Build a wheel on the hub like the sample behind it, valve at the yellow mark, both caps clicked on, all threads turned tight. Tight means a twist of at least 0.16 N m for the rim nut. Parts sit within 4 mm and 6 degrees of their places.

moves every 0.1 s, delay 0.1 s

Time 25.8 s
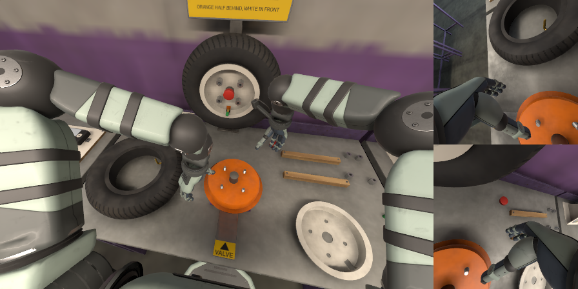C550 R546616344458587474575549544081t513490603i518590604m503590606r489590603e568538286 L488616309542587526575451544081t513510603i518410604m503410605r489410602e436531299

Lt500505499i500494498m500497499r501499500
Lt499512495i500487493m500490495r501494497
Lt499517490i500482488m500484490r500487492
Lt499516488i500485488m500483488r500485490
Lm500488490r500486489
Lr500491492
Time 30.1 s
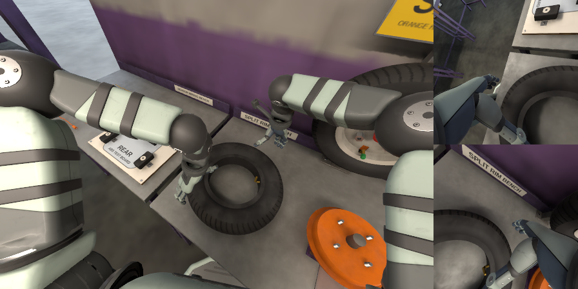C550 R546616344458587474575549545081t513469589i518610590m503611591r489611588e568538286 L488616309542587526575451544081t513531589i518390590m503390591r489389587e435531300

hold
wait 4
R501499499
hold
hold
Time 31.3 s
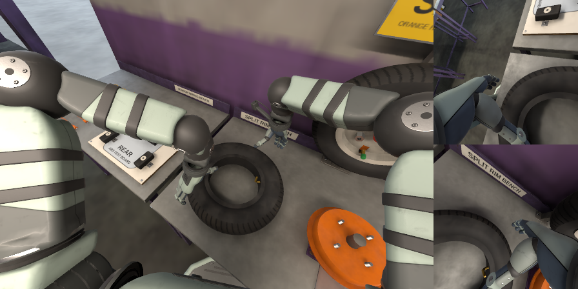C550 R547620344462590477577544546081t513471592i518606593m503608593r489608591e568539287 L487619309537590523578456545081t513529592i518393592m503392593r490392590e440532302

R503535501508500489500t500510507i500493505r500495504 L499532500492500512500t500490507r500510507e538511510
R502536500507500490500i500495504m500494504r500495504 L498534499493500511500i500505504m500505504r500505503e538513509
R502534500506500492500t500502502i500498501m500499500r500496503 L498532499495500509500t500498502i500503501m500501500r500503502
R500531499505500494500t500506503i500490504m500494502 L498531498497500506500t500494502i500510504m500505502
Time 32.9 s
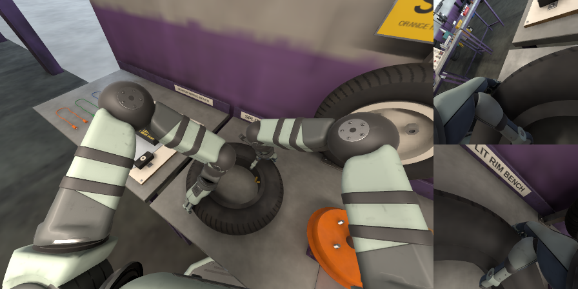C550 R548646345482598489584521550081t512485602i518592603m503592604r489591601e562552294 L486645308517598511584479550081t513517600i518409603m503410605r490407601e460546309

Rt501511504i500495502m500499500r500497501 Lt500491503i500504501m501500500r500505501
Rt501528505i499488503m500495500r500497501 Lt500477505i499509502m500502500
Rt501545503i499482503m500491500r500496501 L501500500500500500500t501463504i499518503m500507500
Rt502547501i499476504m500488501r500493501 L500500499t501462502i499524503m500512501r500501500
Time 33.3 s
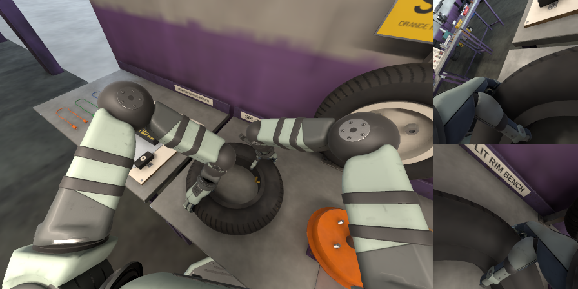C550 R548646346482598490584521550081t513489603i518589604m503590605r489588602e562552294 L486645309518598511584479550081t513510602i518412604m503412605r490413602e460546309

Rm500487501r501492502 Lt501462502i499528504m500517501r500508501
R501499500t501544500m500486501r501491502 L499499499t501460502i499530504
R501491499500501500500 L499491499t501460501
R502481498500502500500 L499482501500501500500t501458501i499528503
R504472492501507499500 L496474507500506500500
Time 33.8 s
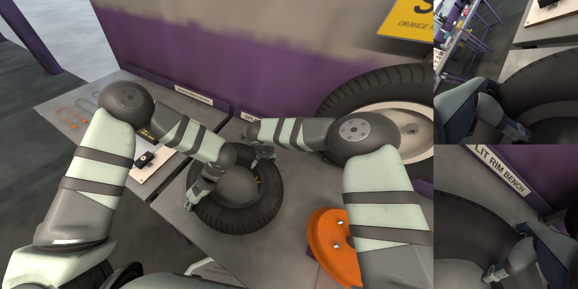C550 R549645345481598489584522550081t513490603i518590604m503591604r489589602e562550293 L486643308517598511584480550081t512512602i518414605m503414606r489416603e459544307

R507470483501513499500 L492469511500512500500
R509471476501517499500 L490473515500517500500
R509476475501519499500e501483492 L491479519500519501500
R508481475500520499500e496483492 L492484522499519501500
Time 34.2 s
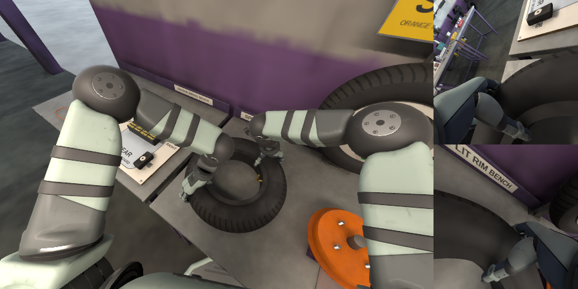C550 R551636340480598492590522537081t513490603i518590604m503591604r489589602e565544290 L483634313520598508591479536081t513512603i518413605m503414606r489415602e457536304

R506483475500520499500e494483492 L494484523499518501500
R505483474500520499500t501542500m500485501e495483491 L496484523500518501500
R503482473500520499500e494483491 L497484522500519501500
R501482472500519499500e494484490 L499483521500519501500
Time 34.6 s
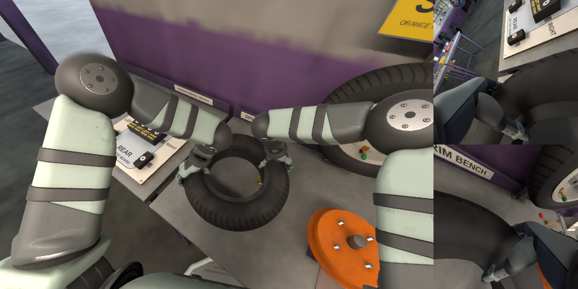C550 R553630330479598498597521510081t513490603i518590604m503591604r489589602e564536285 L481628323521598502597479510081t512512602i518413605m503414606r489415602e458531300

R499482473501519499500e493484490 L500483521500519501500t502459502i499528503
R497483473500520500500e493485490 L502484522500519502500
R496483474500520500500e493485490 L504483522501519502500
R494483474500519500500e496488491 L506484521500518502500
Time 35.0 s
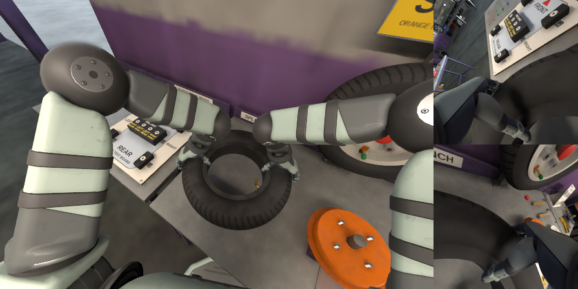C550 R553624320479598504596521483081t512491603i518590603m503591604r489589602e563529281 L481623333522598496596478482081t512513602i518413605m503414606r489415602e459528297

R493483474500519499500e496489490 L508484520500518502500
R491483474500520500500e495489490 L510484520501519501500
R489482475500520500500e497490491 L511483519501519501500
R487482476500519500500e500493494 L512483518501519502500
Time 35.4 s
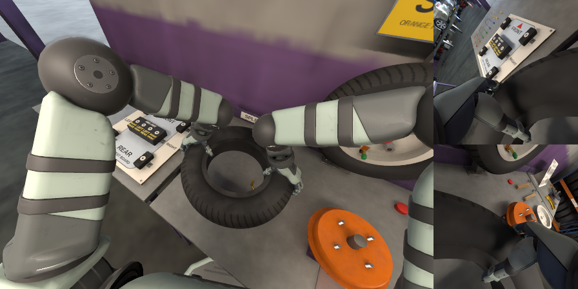C550 R550618310481598509588521457081t512491603i518590603m503591604r489589602e563523276 L485617342520598490587478457081t512513602i518414605m503414606r489415602e461526295

R486483477500519500500e502496496 L513484516501518502500
R485484479500519500500e502497496 L514484515501518501500
R485485481500518500500e499496495 L514485514501516501500
R487487485500514500500t500541501m500484501r501490502e497495494 L512487510501513501500
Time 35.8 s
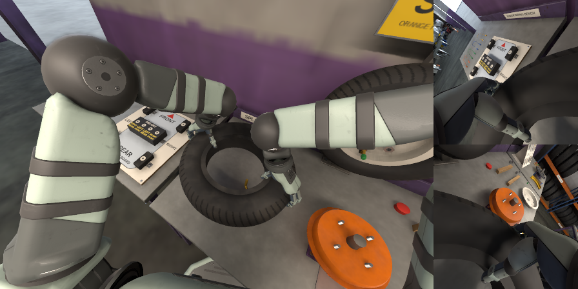C550 R545613301485598514573521435081t512491603i518590603m503591604r489589602e564521273 L490611350517598485572478435081t512513602i518413605m503414606r489415602e464525293

R490490489500510500500e496495495 L508490505501509501500t502460502
R494493493e496497498 L504493501501505501500
R497495496500502500500e497499500
Re497500501
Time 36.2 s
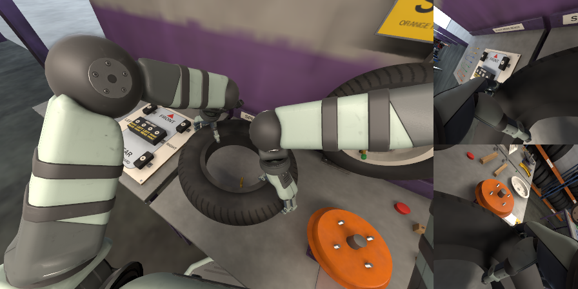C550 R541609297487598516563521425081t512490603i518590604m503591605r489589602e564519271 L494608353514598483561478424081t513513602i518413605m503414606r490415602e466525293

hold
Li498529503r500506501
B499499494
B498496483
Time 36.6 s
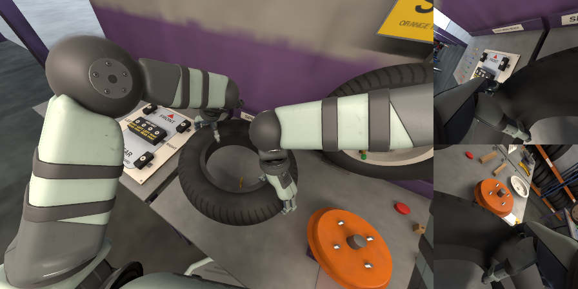C550 R541609297487598516562521425081t512490603i518590604m503591605r489589602e565519271 L494608353514597483561478424081t512512602i518413605m503414606r489415602e466525292

B496493469
B494490457
Lt503461502 B492487446
L503496496 B491485437
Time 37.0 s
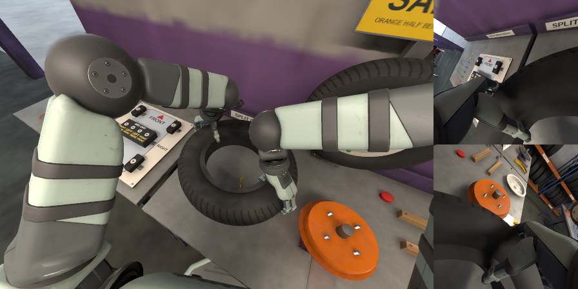C550 R541609297487598516562520425081t512490603i518590604m503591605r489589602e565519270 L494609353514597483561477424081t512512602i518413605m503414606r489415603e467524292

B490484430
Rt502541501 B490483425
B489482421
B489482421
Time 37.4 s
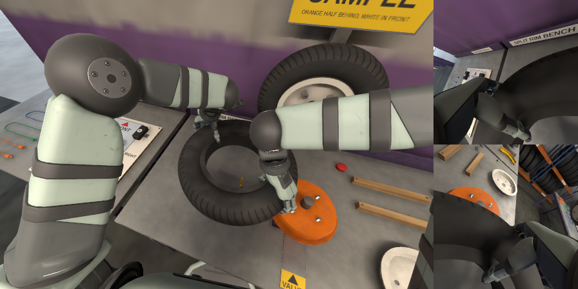C550 R541609297487598516562521425081t512490603i518590604m503591605r489589602e567519268 L494608353514597483561478424081t513512602i518413605m503414606r489415603e469524292

B489482422
Lt502462503i499530503r501507501 B489483425
B490484430
B491486438
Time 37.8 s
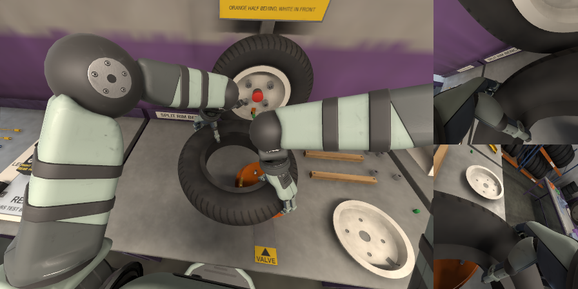C550 R540609297487598516563521425081t512490603i518590604m503591605r489589602e566519269 L494608353514598483561478424081t513513602i518413605m503414606r490415603e468524292

B493487447
L497497498501499501500 B494490458
B496493469
B498496482
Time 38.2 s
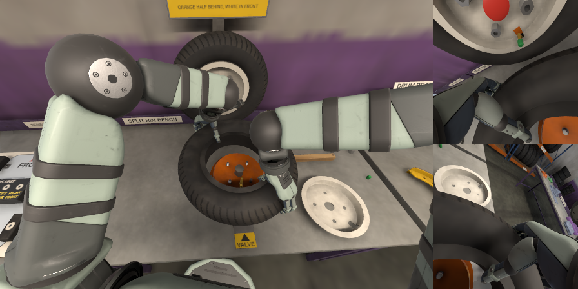C550 R540609297487598516563521425081t512490603i518590604m503591605r489589602e564519271 L494608353514598483561478424081t513513602i518414605m503414606r490416603e465525293

hold
Rt501540501m500483502
hold
Lt502463503r500506501
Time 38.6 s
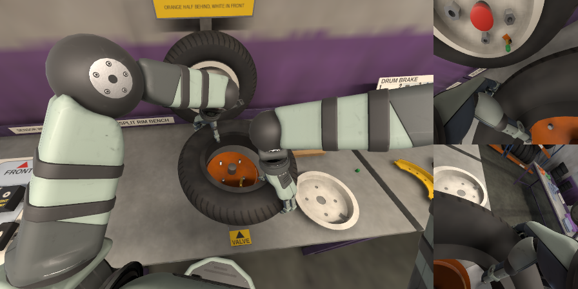C550 R541609297487598516563521425081t512490603i518590604m503591605r489589602e564519271 L494608353514598483561478424081t513513602i518414605m503414606r490416603e466525292

hold
hold
hold
L500497498
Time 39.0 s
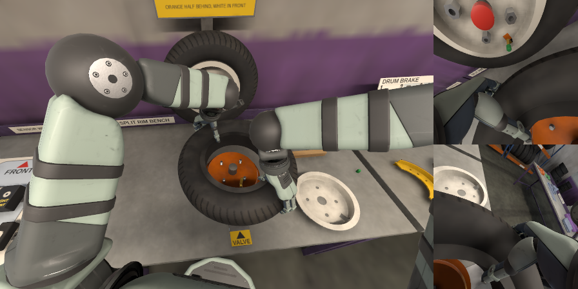C550 R541609297487598516563521425081t512490603i518590604m503591605r489589602e564519271 L494608353514598483561478424081t513513602i518414605m503414606r490416603e466525292

hold
hold
R500496497 L499496498500500500500
R500496497
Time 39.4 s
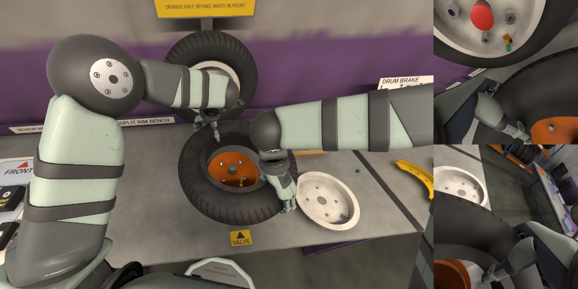C550 R541609297487598516563521425081t512490603i518590604m503591605r489589602e564519271 L494608353514598483561478424081t513513602i518414605m503414606r490416603e466525292

hold
hold
hold
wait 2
R499496497
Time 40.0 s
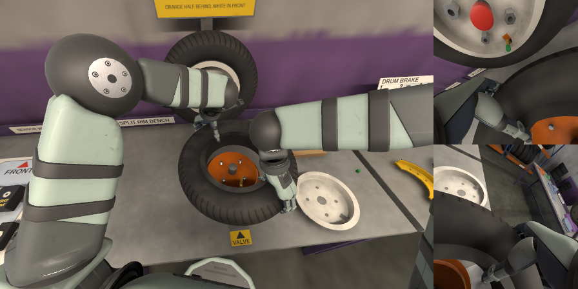C550 R541609297487598516563521425081t512490603i518590604m503590605r489589602e564519271 L494608353514597482561477424081t513513602i518414605m503414606r490416603e466525292

hold
Li498530502m501514500
hold
R500498498t501539502i498478504r501489502 L499497499
R499505503 L499504503
R499512508500500500500 L498512507
R499517512 L498517511
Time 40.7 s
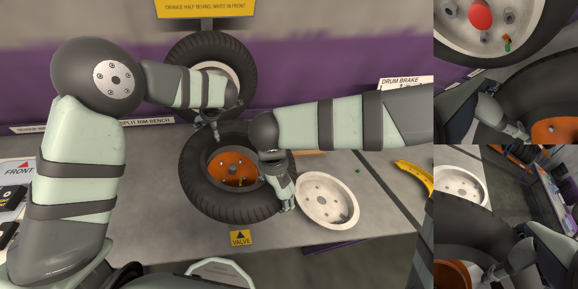C550 R540612299487598516563521425081t512489603i517589604m503590605r489588602e564520273 L494610355514597483561478424081t513513602i518414605m503414606r490416603e466525294

R498519512 L498518512501499501500
R498519509501500500500 L498518509
R499517506 L498517505
R499515502 L499515501
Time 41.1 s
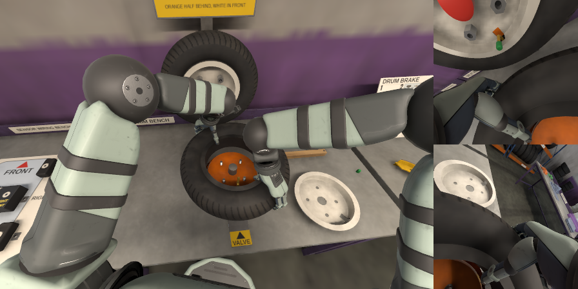C550 R540622304487598516563521425081t512489603i517589604m503590605r489588602e561527279 L493620360514598483561478424081t513513602i518414605m503414606r490416603e468533298

R499514499500500500500 L500514499
R499514498 L500515498
R500514498 L500515497
R500514498 L500514497
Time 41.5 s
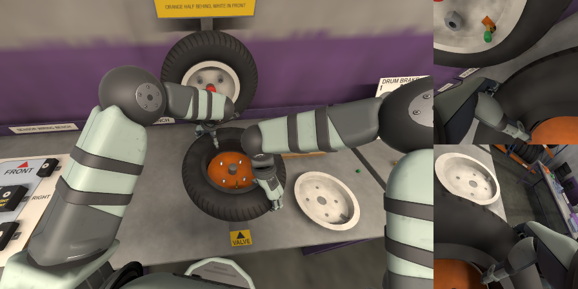C550 R540628304486598516563521426081t513489603i517589604m503590605r489588602e561530282 L493627361514598483561478424081t513513602i518414605m503414606r490416603e469536301

R500514498 L500514497
R499512498 L500513497
R499510497 L500511497
R499505497t500539502i500478504r501490502 L500505497
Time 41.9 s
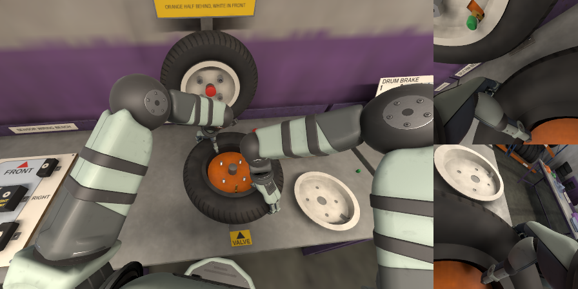C550 R540636304487598516563521426081t513489603i517589604m503590605r489588602e560535285 L493634361514598483561478424081t513513602i518414605m503414606r490416603e469540303

L500502496
hold
R500501499
R500497499t498540502i499479504 L500497500500500500500
hold
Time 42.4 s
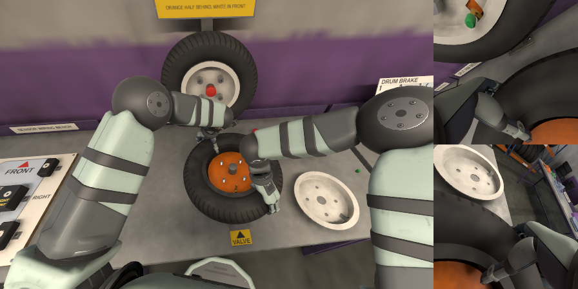C550 R540636305487598516563521425081t513489603i518589604m503590605r489588602e560536287 L493634361514598484561479424081t513513602i518414605m503414606r490416603e470541304

R500497499
hold
hold
R500496498 L499496498500500500500
hold
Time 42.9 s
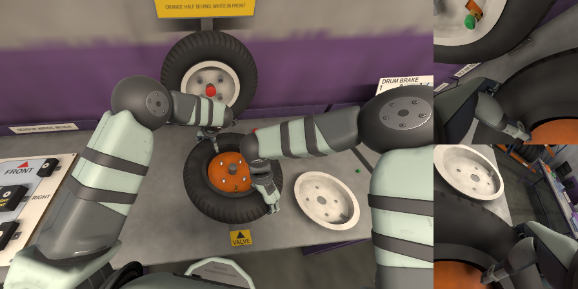C550 R540636305486598516563521425081t513489603i518589604m503590605r489588602e560536286 L493634361514598483561478424081t513513602i517415605m503414606r489416603e469541303

hold
hold
Rt497539502 L499496498500500500500t500464503i499530502m500514500r501506501
hold
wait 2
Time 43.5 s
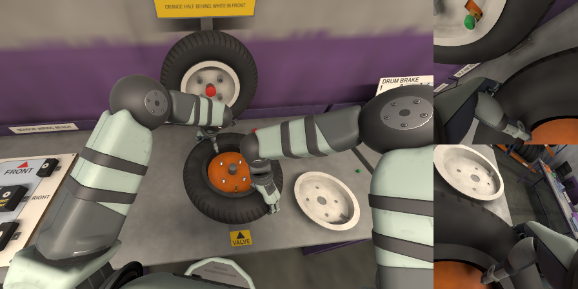C550 R540636304487598516563521425081t513489603i518589604m503590605r489588602e560535286 L493634361514598483561478424081t514513602i517415605m503415606r490416603e469541303

R500499498t497533503i499482504m501487501r501492502 L500499498t499468504i499526503m500512500r501505501
Rt499514503i500493502m500494501r501497501 Lt500487503i499511502m500505500r500502500
Rt501500500i501500500m500501500r500501500 Lt500501500i500501500m500499500r500499500
Rt500499500i500500499 Li500499500
Ri500500499m500501499r500501500 L499498498r500499500
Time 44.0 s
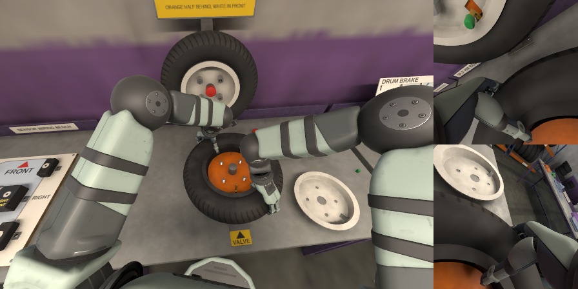C550 R540636305487598516563521425081t513488602i518590604m503590605r489588602e560536286 L493634361514598483561478424081t514514602i517413605m503414606r489415603e470541304

Ri500501499m500501499r500501500 Lt500499500m500499500r500499500
Rt500499500i500503499m500502498r500502499 Lt500501499i500499500m500498499r500498500
Rt500495498i500507497m500506496r500505497 Lt500506497i500494497m500493497r500492497
Rt500492495i500509495m500507495r500508496 Lt499507495i500487492m500491495r500489495
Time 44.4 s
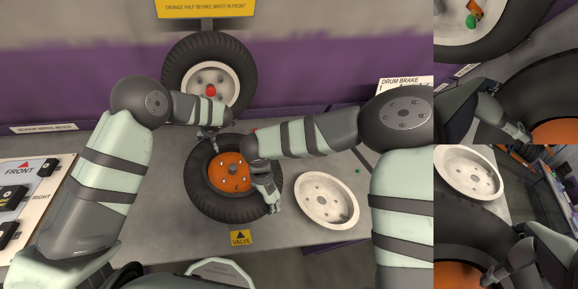C550 R540636305487598516563521425081t513486602i518592602m503593604r489590602e560536286 L493634361514598483561478424081t513517601i518411604m503412606r489414603e469541304

Rt500494496i500506496m500505497 Lt499505497i500488492m501492496
Rt500497498i500502498m500502499 Lt499499500i500492496r500494497
Ri500499501m500499501 Li500501499
Rt501501501 Lt500497501
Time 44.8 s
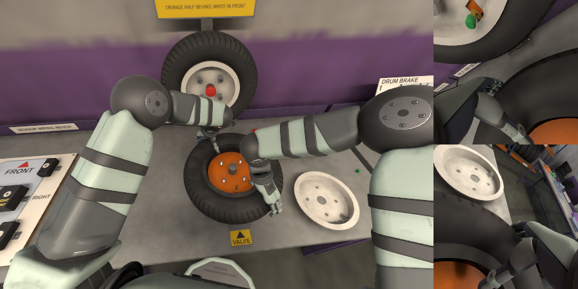C550 R540636305487598516563521425081t513479598i518599598m503599600r489598598e560536286 L493634361514598483561478424081t512522598i518400599m503403601r489403598e469541304

Rt500502500i500498501
L500499499
R499493498501500501500 L500493498500499500500
R499485498502500502500 L500485497499498499500
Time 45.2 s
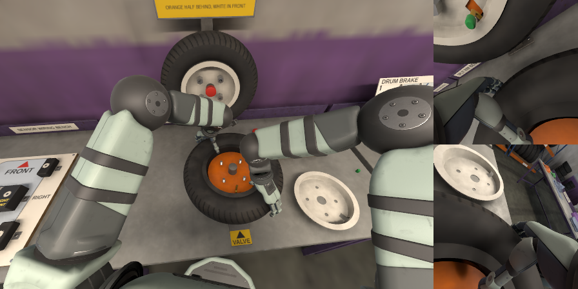C550 R540635305487598516563521425081t513482599i518597599m503598601r489598598e560536286 L493634361514598483561478424081t513519599i517403599m504403601r489402598e470541304

R500474497503500502500 L499473497498498498500
R500464497504500503500 L498464498497499497500
R500459496505500503500 L497458499496499496500
R501458495505500503500 L496457500496499496500
